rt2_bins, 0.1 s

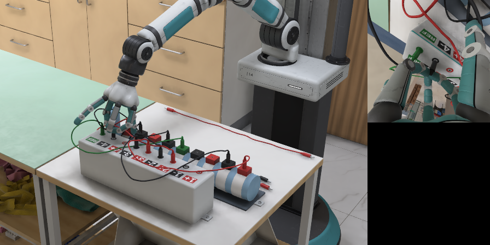R 823 -135 151, 42 -10 -90, 35 93 6, 0, tips 0 -7 134, 102 -33 138, 5 5 135, -6 5 136, -95 -31 142. Base. Camera 1972 957 1006, -72 -52 -46, -59 81 1

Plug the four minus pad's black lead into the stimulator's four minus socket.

0 128 128 124 128 128 128 255 128 128 128 127 129 129 128 128 128 128 128 128 128 128 128 128 128 128
